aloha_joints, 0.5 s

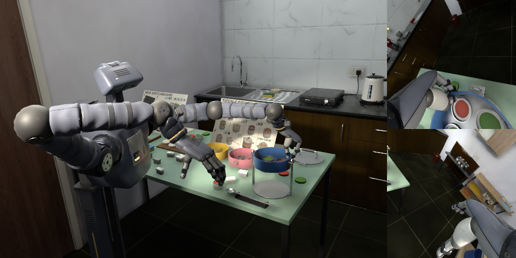R joints -7 130 26 121 104 -56 51, 463 -270 324, 0 0 -100, 100 0 0, 96, tips 15 -12 123, 21 106 124, 4 106 125, -13 107 122, -28 104 102. L joints 89 32 -81 60 64 -81 54, 711 271 156, -16 -8 -98, -89 -42 18, 0, tips 15 -41 124, 24 -52 126, 6 -53 125, -11 -43 56, -22 -42 51. Torso joints 631. Base. Camera 696 -1060 764, -28 90 -33, 96 28 -7
[1.560, 0.556, -1.419, 1.049, 1.118, -1.407, 0.943, 0.00, 0.015, -0.041, 0.124, 0.024, -0.052, 0.126, 0.006, -0.053, 0.125, -0.011, -0.043, 0.056, -0.022, -0.042, 0.051, -0.115, 2.261, 0.461, 2.117, 1.816, -0.982, 0.883, 1.00, 0.015, -0.012, 0.123, 0.021, 0.106, 0.124, 0.004, 0.106, 0.125, -0.013, 0.107, 0.122, -0.028, 0.104, 0.102, 0.631, 0.000, 0.000, 0.000]

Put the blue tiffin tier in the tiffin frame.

[1.479, 0.564, -1.419, 1.059, 1.084, -1.341, 0.978, 0.00, 0.022, -0.084, 0.094, 0.017, -0.028, 0.113, 0.005, -0.034, 0.114, -0.010, -0.043, 0.056, -0.022, -0.042, 0.051, -0.113, 2.259, 0.460, 2.119, 1.815, -0.983, 0.883, 1.00, 0.015, -0.012, 0.123, 0.021, 0.106, 0.124, 0.004, 0.106, 0.125, -0.013, 0.107, 0.122, -0.028, 0.104, 0.102, 0.631, 0.000, 0.000, 0.000]
